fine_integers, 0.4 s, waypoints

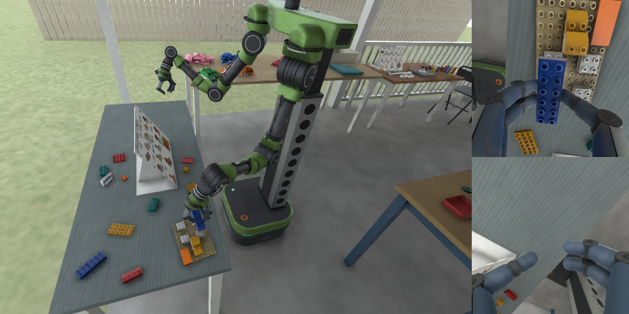R 551 -437 222, 0 0 -100, -76 -65 0, 30, tips 0 -24 130, 12 23 131, -12 23 130. L 524 438 80, 0 -1 -100, 99 10 -1, 25, tips 0 20 144, 12 -22 146, -12 -22 146. Base. Camera 604 980 879, -28 -71 -65, -95 31 8
55070,-43681,22198,-28492,13211,-5,3003,0,-2420,12988,1151,2301,13071,-1152,2284,13042,52375,43810,7952,21028,23280,-177,2490,0,1953,14437,1151,-2246,14602,-1152,-2246,14624,0,0,0

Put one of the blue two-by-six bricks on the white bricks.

55041,-43729,22195,-28485,13208,0,3069,0,-2426,12982,1151,2273,13063,-1151,2311,13053,52547,44233,7748,21062,23347,-29,985,0,-883,13113,1152,398,13436,-1151,509,13448,3,10,-3
